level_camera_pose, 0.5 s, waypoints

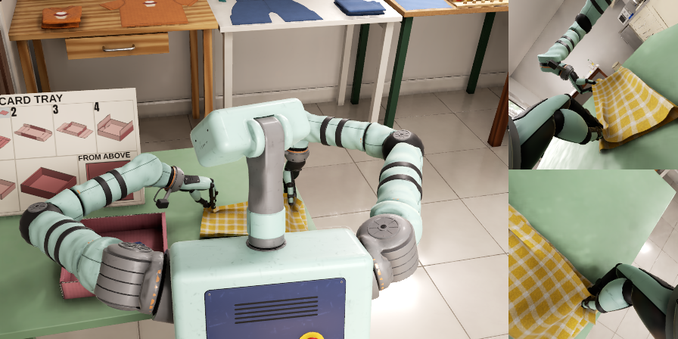R 121 947 1221, 4 69 -73, -4 73 68, 0, tips 13 33 106, 19 40 105, 2 39 106. L -84 948 1199, 34 93 11, -89 36 -30, 0, tips 12 -34 105, 16 -42 105, 2 -39 106. Base. Camera 972, 2 57 82, 100 -3 0
R530737555504569427496573568000t500500500i500500500m500500500 L479737550534593511411536470000t500500500i500500500m500500500 B500500500

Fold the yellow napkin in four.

R530737555504569427496573569013t500490499i500515501m501515500 L479737550534593511411536470025t501517500i501482500m500478501
